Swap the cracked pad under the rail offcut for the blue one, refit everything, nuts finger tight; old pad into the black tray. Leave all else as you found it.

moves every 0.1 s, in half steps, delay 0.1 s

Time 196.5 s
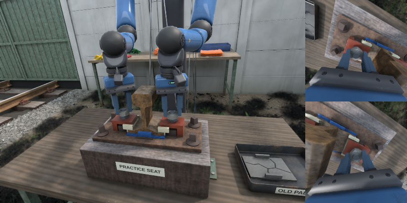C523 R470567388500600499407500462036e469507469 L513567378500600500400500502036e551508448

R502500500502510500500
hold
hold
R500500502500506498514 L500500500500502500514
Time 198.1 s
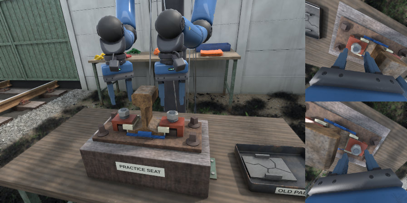C523 R470552388500600500406500466050e469506468 L513552378500600499400500503050e550507447

R496436501 L502436501
R491468504 L510466499502498500500
R471500516 L532500498502494500500
R447522528 L560522499500488500500
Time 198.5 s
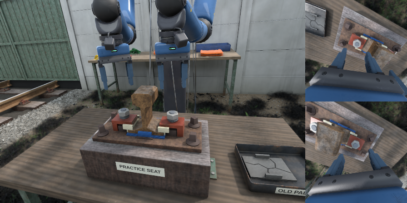C523 R467544390500600500406500466080e468506468 L516544377500600500400500501071e551507446

R427532539 L583532501500484500500
R417534546 L595534500500482500500
R417532546 L595532500500482500500
R426530540 L585530501500484500500
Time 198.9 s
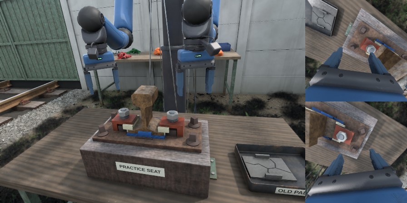C523 R450551399501600500406500466080e462511476 L535551377499600500401499488080e560511451

R449520527 L558520500500488498500
R473510515 L531510498500494498500
R489504505 L512504499
R496502501 L502502501500498500500
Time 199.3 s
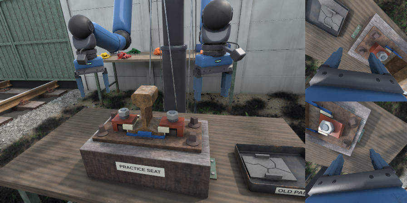C523 R442554403500600500406500466080e460512480 L544554377500600500402500483080e563513453

hold
hold
hold
hold
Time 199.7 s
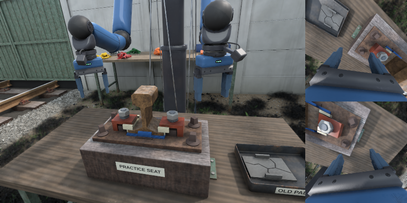C523 R442554403500600500406500466080e460512480 L544554377500600500402500482080e563513453

hold
hold
hold
hold
